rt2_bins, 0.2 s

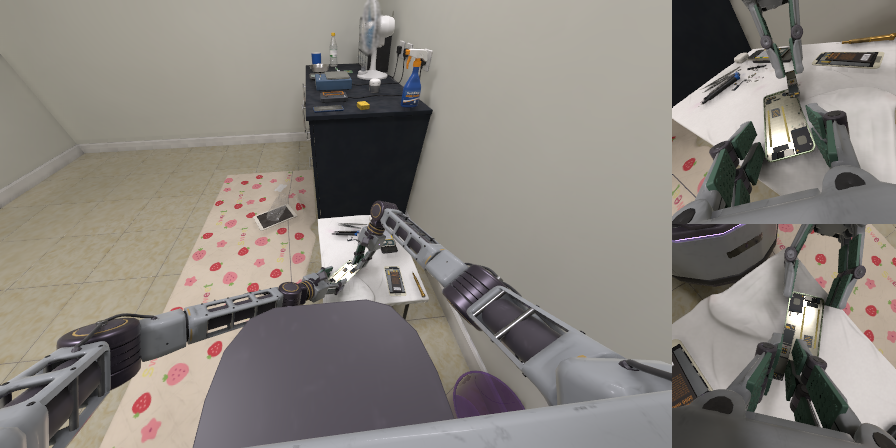R 621 -161 61, -25 37 -90, 83 56 0, 15. L 575 -56 33, 55 -67 -50, -77 -63 -1, 66. Camera 91 -25 794, 72 -6 -69, -10 -100 -2

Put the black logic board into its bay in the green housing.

0 124 147 121 128 128 142 228 128 128 128 128 128 128 118
